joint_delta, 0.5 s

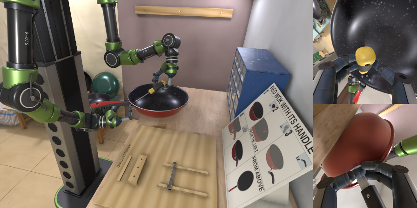R joints -83 -25 75 72 67 -94, 272 34 942, 54 73 41, -79 29 54, 0, tips 0 -7 129, 12 2 129, -12 7 130. L joints -2 -4 120 -160 104 -11, 374 164 1010, -46 -7 -89, 81 -44 -38, 25, tips 0 21 144, 12 -21 145, -12 -21 146. Torso joints 753. Base. Camera 679 -742 1439, -29 82 -49, 94 34 2

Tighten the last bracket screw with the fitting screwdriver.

R501500501500499499500t500507495i500498499m500494497 L494495505498498511485t500474489i500524490m500523491 B500500500
